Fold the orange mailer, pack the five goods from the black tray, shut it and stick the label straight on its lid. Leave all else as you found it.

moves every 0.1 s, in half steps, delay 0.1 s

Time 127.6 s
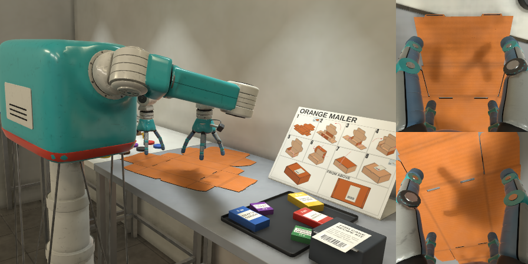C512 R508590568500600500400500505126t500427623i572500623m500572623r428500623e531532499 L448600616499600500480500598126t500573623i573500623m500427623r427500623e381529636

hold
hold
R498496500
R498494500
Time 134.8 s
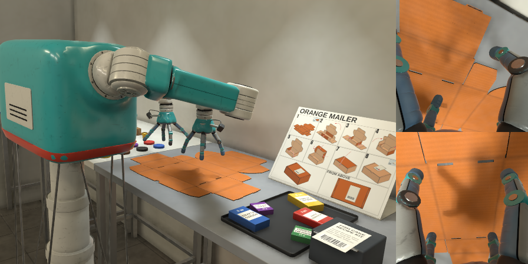C512 R508590568500600500400500505126t500427623i572500623m500572623r428500623e531532499 L470593623506600492463509592095t500556623i596500609m500447623r404500608e396528631

L512508503496486498500t500492500m500511496
L512506505496486498500t500492500m500512492
L510506503498488498500t500492500m500513490
L510508503498488498500t500493497m500505495
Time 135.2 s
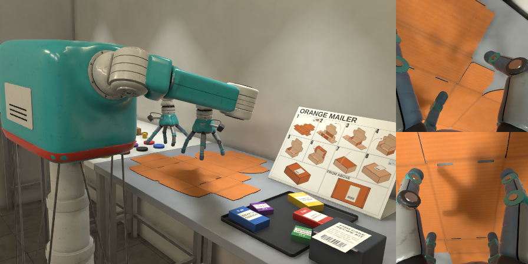C512 R508590568500600500400500505126t500427623i572500623m500572623r428500623e531532499 L473595624508599490454512588073t500547623i596500609m500461619r404500608e397530630

L510508503496486498500t500492494m500504495
L510506505496486498500t500490491m500502497
L510506503498486498500t500488492m500503498
L512508503498488498500t500486496i497500503m500514493r503500503
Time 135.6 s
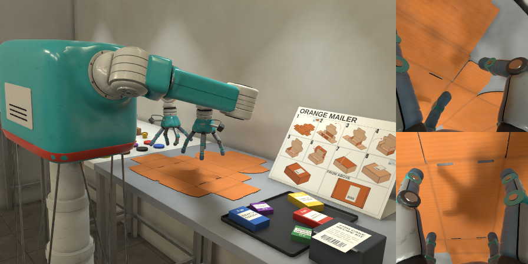C512 R508590568500600500400500505126t500427623i572500623m500572623r428500623e531532499 L475597625510599489446515583054t500536617i596500609m500469612r404500608e399532629

R496506498500498500500 L512508503496488500500t500501500i500500499m500501500r500500501
R490524499500496500500 L510508503496486500500t500503498m500498501e509502493
R486538501500494500500 L510506503498486498500t500503498i501500499e508502495
R486542501502494500500 L510506505498486498500r499500499e506504495
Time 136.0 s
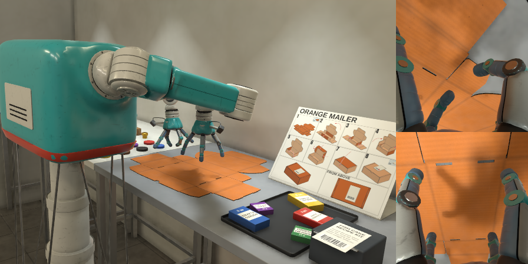C512 R507592568500600500400500504126t500427623i572500623m500572623r428500623e530533499 L478600626512598487438517577043t500530614i594500610m500474610r404500609e401533627

R488542501502494500500 L510508503496488498500t500499499i502500498
R488542501500494500500 L510508503496488498500i503500497
R488530501500494500500 L508504503498490498500
R492514499
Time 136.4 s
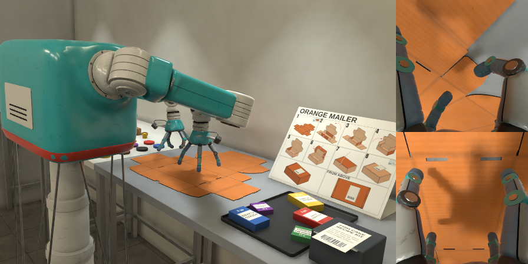C512 R505602569500600500400500499126t500427623i572500623m500572623r428500623e528539500 L480602627515598486431520570046t500530611i594500611m500471611r405500610e402535626

hold
hold
hold
hold
hold
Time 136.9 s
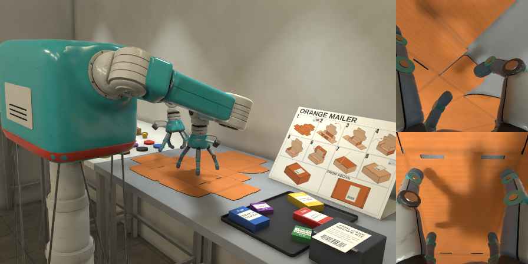C512 R504604569500600500400500498126t500427623i572500623m500572623r428500623e527540500 L481602627515598486430521568045t500530611i594500611m500471611r405500610e402535625

R500496498
hold
R500498498
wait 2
R498512500
R496526500498502498500 L500498498
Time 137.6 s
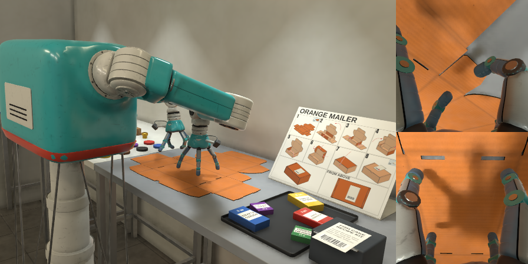C512 R504604568500600500400500498126t500427623i572500623m500572623r428500623e528540500 L481602627515598486430521568045t500530611i594500611m500471611r405500610e402535625

R496528500
R498520500
R500516498
R498514498
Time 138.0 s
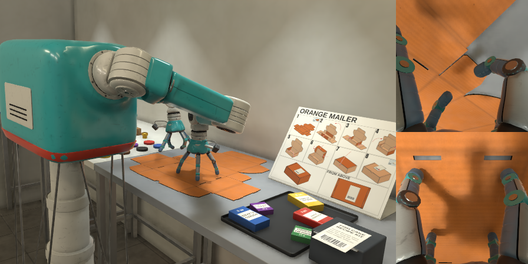C512 R504610569501600499400501499126t500427623i572500623m500572623r428500623e526542501 L481602627515598486430521568045t500530611i594500611m500471611r405500610e403535625

R498508498
R498506498
hold
hold
R498510498 L500524500500498500500
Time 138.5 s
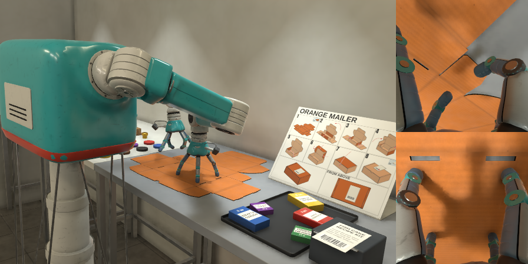C512 R504611569500600500400500498126t500427623i573500623m500573623r427500623e526543501 L481602627515598486430521568045t500530611i594500611m500471611r405500610e403535625

R498514498 L500550500498498502500
R498516498500500500500 L500552498
R498520498i498500501 L500536498
L500518500
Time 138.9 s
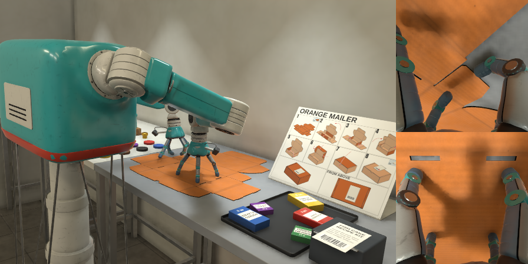C512 R504611569500600500400500498126t500427623i574500623m500573623r427500623e525543501 L481610627515598485429521568045t500530611i594500611m500471611r405500610e405539622

Rt500501501m500499501 L500508500
hold
Ri497500501m500498501
Rt500502500 L502506498498500498500t500502503
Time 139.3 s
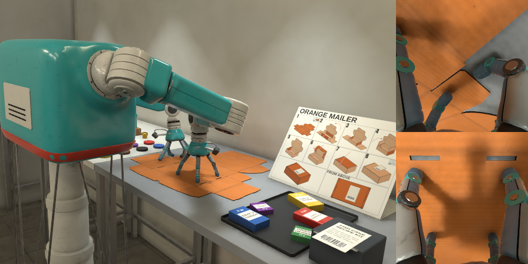C512 R504611569500600500400500498126t500427623i574500623m500573623r427500623e525543501 L481612627514598486429520568044t500528609i594500611m500471611r405500610e405540622

L505500494496500496500
Ri497500502 L509496491495500494500t500503503
Ri496500502 L511496489494500495500t500502503
L509498491494500495500
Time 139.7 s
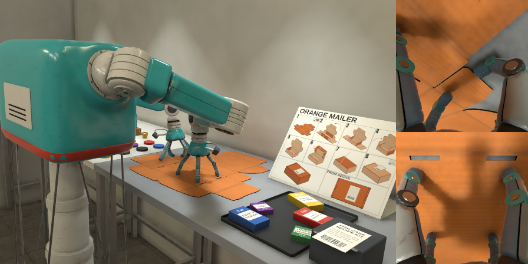C512 R504611569500600500400500498126t500427622i574500623m500573623r427500623e525543501 L482611626517597484430523567046t500530611i594500611m500471611r405500610e405541622

Rt500502501 L507496493487500489500
L502492496478500478500
Rt500503502i495500502m500497501 L500488498472500474500
L500482498470500471500t500498500
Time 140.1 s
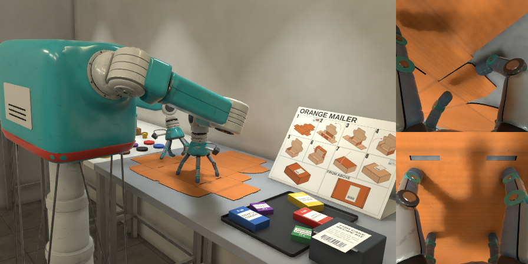C512 R504611569500600500400500498126t500427623i574500623m500573623r427500623e525543501 L482609625527593475433537564048t500533613i594500611m500471611r405500610e401542623

L502478496470500471500t500497499
L502474496472500472500t500495498
Ri494500502 L505472494472500472500t500494498e468520503
L505474492474500474500t500493497
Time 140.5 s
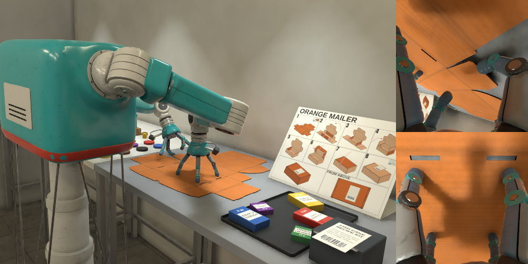C512 R504611569500600500400500498126t500427623i574500623m500573623r427500623e525543501 L482605626544580458442560555050t500534613i594500611m500471611r405500610e393547625

L507478491478500478500t500492497
Rt500503501m500496502 L509480489481502482500
L511476487485502485500t500494500
L515470483485500485500
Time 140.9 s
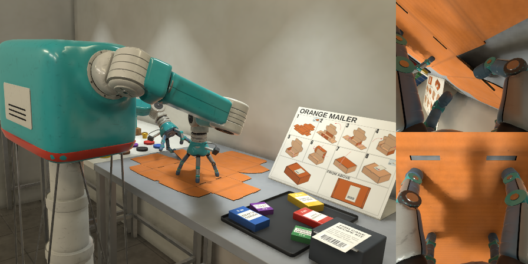C512 R504611569500600500400500498126t500427623i574500623m500573623r427500623e525543501 L482600626554566448452575546044t500528609i594500611m500471611r405500610e389551626

Ri493500503 L522466478485500485500t500499503
L524466474489498487500t500501504
Rt500504501 L529472470501492488500t500504504
L533480467513486489500t500505504
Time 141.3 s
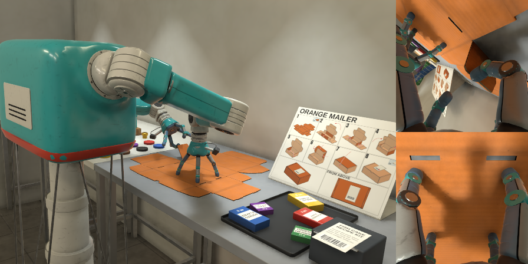C512 R504611569500600500400500498126t500427623i574500623m500573623r427500623e525543501 L487592621562557447459582540039t500523609i594500610m500471611r405500610e387552625

L537492463524480496500t500507504i503500497
Rm500495502 L542498459532478503500e507470515
Ri492500503 L544502456531488513500t500503501
L546510454526500520500
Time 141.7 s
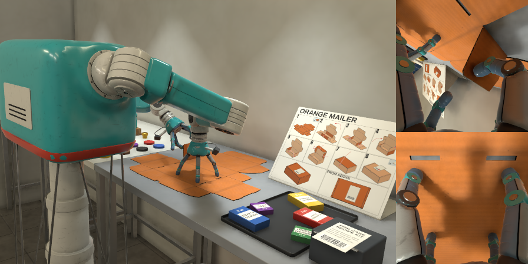C512 R504611569500600500400500498126t500427623i574500623m500573623r427500623e525543501 L494592614567565466453574549045t500530613i594500610m500471611r405500610e386550627

L548524452526506524500
L544532458524506524500
L526522474517504515500
Rt500504502
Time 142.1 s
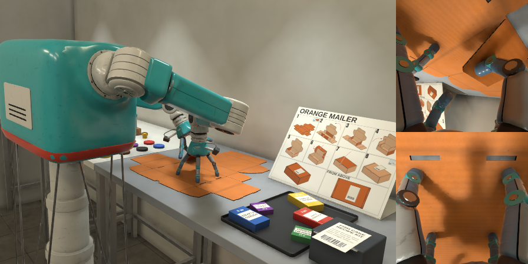C512 R504611569500600500400500498126t500427623i574500623m500573623r427500623e525543501 L504598604554581476444555562047t500531613i594500610m500471611r405500610e402543622

Ri491500503m500495502 L500500502
hold
Rm500494502
hold
L504500502t500499500
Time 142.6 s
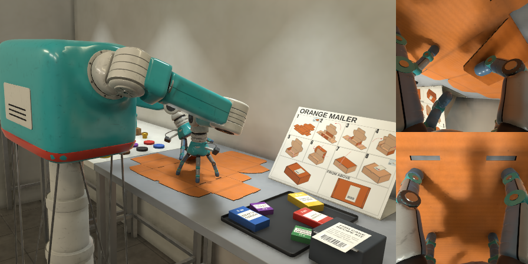C512 R504611569500600500400500498126t500427623i573500623m500573623r427500623e525543501 L504598604553582478444554563047t500531613i594500610m500471611r405500610e405543621

L504502502
hold
hold
hold
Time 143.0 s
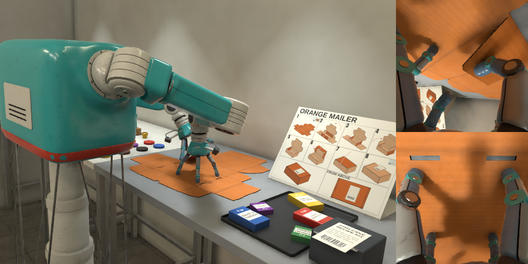C512 R504611569500600500400500498126t500427623i573500623m500573623r427500623e525543501 L504598605553582478444554563046t500530613i594500610m500471611r405500610e405543620

Ri490500504 L515524489503498512500
L526546480508496523500
L524550480508496523500
L513536493505498514500t500501500
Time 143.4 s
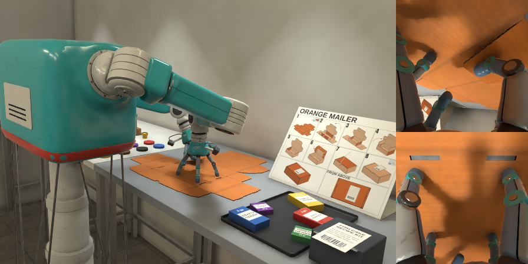C512 R504611569500600500400500498126t500427623i573500623m500573623r427500623e525543501 L507605602545587481438546563046t500530613i594500610m500471611r405500610e412543615

L498492504502500500500
Rt500504501 L485456513501500488500
Rm500494502 L467434535494496481500e432478572
Rm500494503 L447434552487494483500e417482573
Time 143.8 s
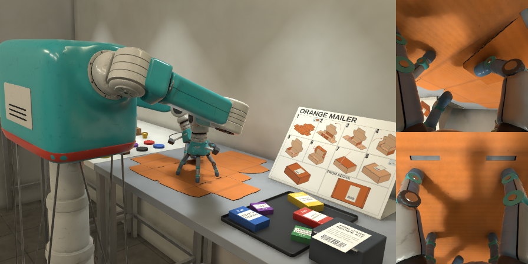C512 R504611569500600499400500498126t500427623i573500623m500573623r427500623e525543502 L506601604546587483438546564046t500530612i594500610m500471611r405500610e412542615

Ri490500503 L434450567481496490500t500500499
L424468572478498496500t500499499
L413484553486500501500
L406494524496502504500
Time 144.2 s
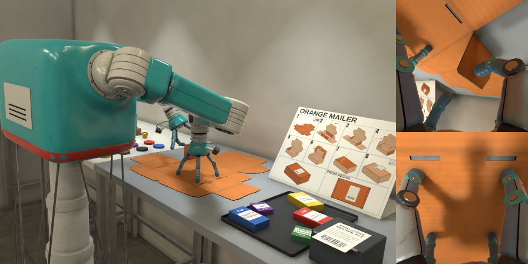C512 R504611569500600499400500498126t500427623i573500623m500573623r427500623e525543501 L491591617553581474439557555046t500530612i594500610m500471611r405500610e394539628

Rm500493502 L408504494503504510500
Rr500500501 L414514472507504515500
L420522451508504521500e463482515
Rt500504502 L425528437510506525500
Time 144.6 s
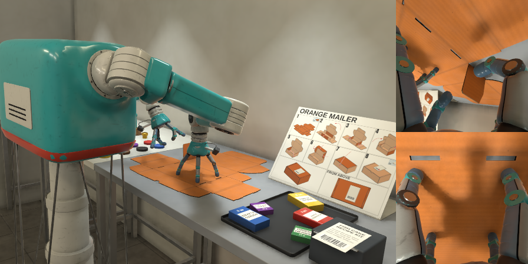C512 R504611569500600500400500498126t500427623i573500623m500573623r427500623e525543501 L471593614545586475436550558045t500530612i594500610m500471611r405500610e377538634

L428530432510506525500
L428530432510506525500
L433532436510504523500
Rr500500499 L445532443508504521500
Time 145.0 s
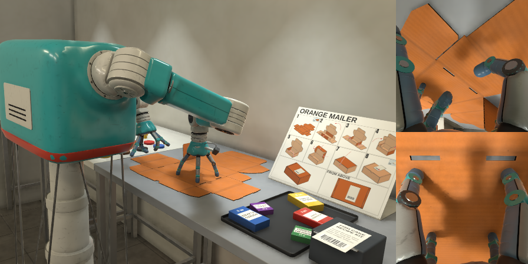C512 R504611569500600500400500498126t500427623i573500623m500573623r427500624e525543501 L454600599528594481431533564045t500530612i594500610m500471611r405500610e374537636

L456534452507504517500
L467536463505504512500
L480538474503502508500
L491536485
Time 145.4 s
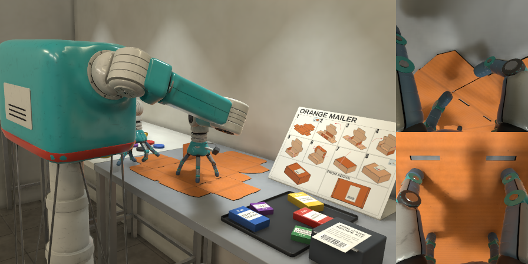C512 R504611569500600500400500498126t500427623i573500623m500573623r427500623e525543501 L445608590517597485429522567045t500530612i594500610m500471611r405500610e376541634

L499522494502500502500
Rt500504501
Ri490500504
Rm500494503r501500500 Lt500502501
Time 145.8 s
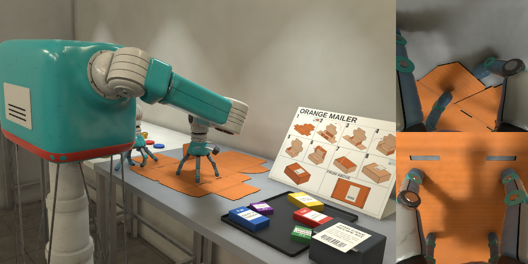C512 R504611569500600499400500498126t500427623i573500623m500573623r427500623e525543501 L444612589515598487429520567044t500528610i594500610m500471611r405500610e377543633

hold
L504500496494502497500t500503502
Rr501500501 L507498493492502495500
Ri490500503 L509498491494500495500
L511500489496500496500
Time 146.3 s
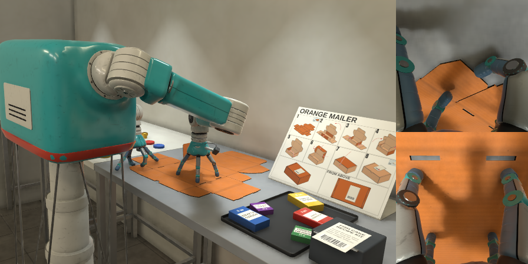C512 R504611569500600499400500498126t500427623i573500623m500573624r427500623e525543501 L445612588516597484430523567046t500530610i594500610m500471611r405500610e377543633

Rm500494502 L507498493487500487500t500501502
L504492496476500478500
Rt500504502 L500488498472500474500t500497502
L500484498470500471500t500496501
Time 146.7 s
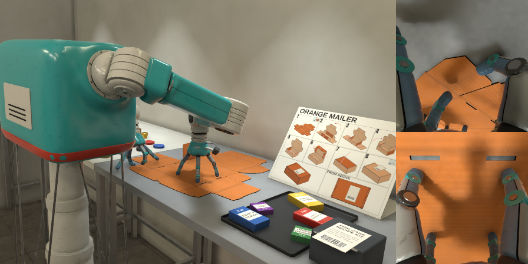C512 R504611569500600499400500498126t500427623i573500623m500573623r427500623e525543501 L446610587526593475432536564050t500534612i594500610m500471611r405500610e372544633

Rm500494502 L502478496471500469500t500495500
L502474496471500469500t500494499
L504472496470500471500t500492498
L506474495474500474500t500491497
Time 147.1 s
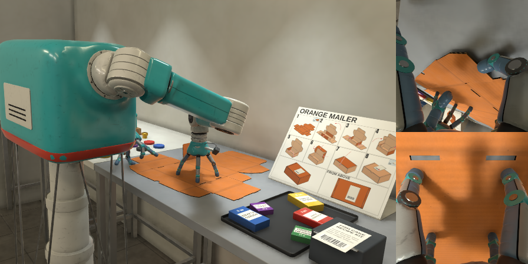C512 R504611569500600499400500498126t500427623i573500623m500573623r427500623e525543501 L445605587543580458442560555051t500535614i594500610m500471611r405500610e359544634

Rm500494502 L508478495478500476500t500490497
L511480493482500480500t500491497
L515476491483500483500t500492499
L519470488485500483500
